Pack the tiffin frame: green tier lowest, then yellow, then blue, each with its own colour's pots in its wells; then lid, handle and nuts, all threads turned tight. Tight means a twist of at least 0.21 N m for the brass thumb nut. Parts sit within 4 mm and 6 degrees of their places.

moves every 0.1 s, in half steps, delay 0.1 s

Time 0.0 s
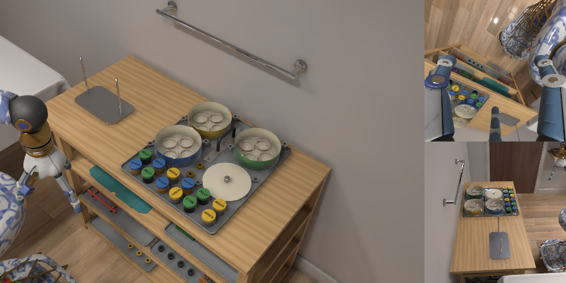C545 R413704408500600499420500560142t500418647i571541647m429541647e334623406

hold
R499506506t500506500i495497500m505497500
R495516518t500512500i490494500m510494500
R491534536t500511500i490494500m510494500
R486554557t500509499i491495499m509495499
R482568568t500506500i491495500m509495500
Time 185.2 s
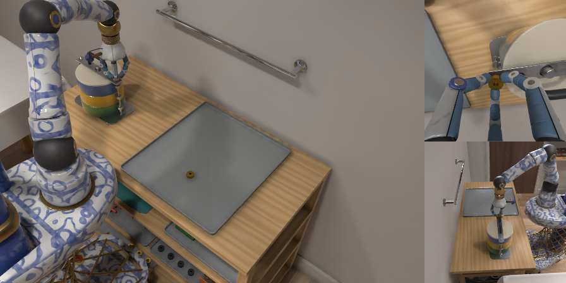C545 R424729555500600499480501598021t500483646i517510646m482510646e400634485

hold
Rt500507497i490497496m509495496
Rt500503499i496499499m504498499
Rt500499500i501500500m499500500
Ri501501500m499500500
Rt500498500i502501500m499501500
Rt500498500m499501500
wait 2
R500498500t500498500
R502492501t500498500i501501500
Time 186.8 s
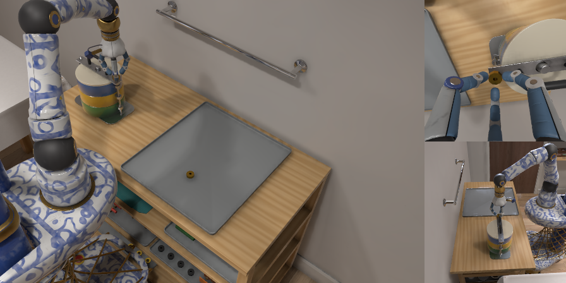C545 R424725556500600500480500598030t500477646i520512646m480511646e400633484

hold
hold
Rt500504500i496498500m504498500
Rt500509500
Rt500504500i496497500
Rt500504500i496497500m504498500
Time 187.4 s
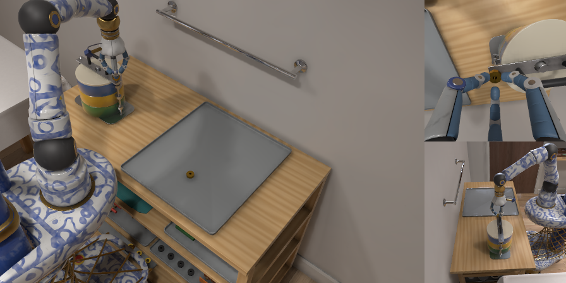C545 R424724556500600500480500598021t500483646i517510647m483509646e400633484

Rt500503500i496497500m504498500
Ri496498500
Rt500502499i496498498m503498498
Rt500501500i499499500m501500500
R500500500500478500500t500501499i497499499m502499499
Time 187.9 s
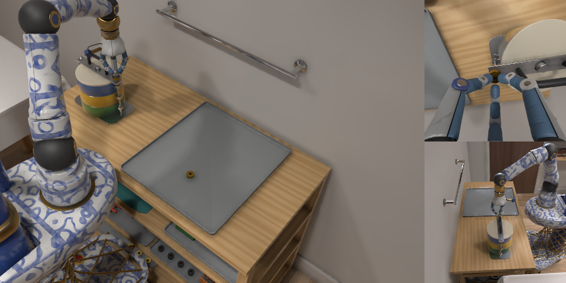C545 R424724556500600500480500598012t500486646i512507646m488507645e400633484

R500500500500434500500t500505498i494496497m506497497
R501500498501402498500t500508496i489494494m510494494
R501498498501390498500t500507497i491495495m509495495
R498498499500386500500t500496502i505503503m495503503
R499500502500386500500t500495503m495503504
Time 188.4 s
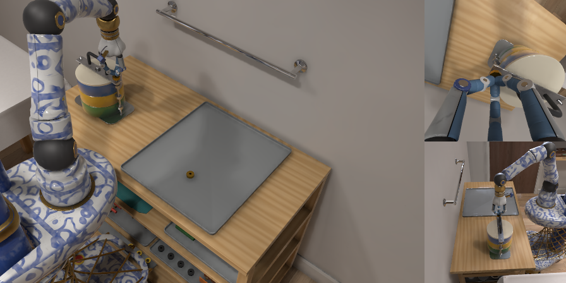C545 R424724556500600500414500550001t500491644i507504643m493504643e404632482

R500500500500388500500e510500498
R500498500500388500500t500498501
R500500500501388498500
R503500499501388498500
R500498500500388500500
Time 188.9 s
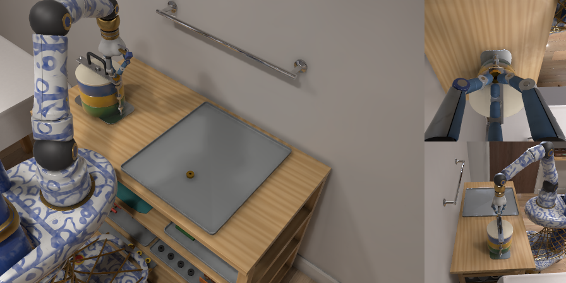C545 R424725556500600500413500451011t500486646i511507646m488507646e408632481

R500498500500388500500
R500504500500408500500
R500514500500452500500
R500518500500508500500
R500512500500568500500e484500505
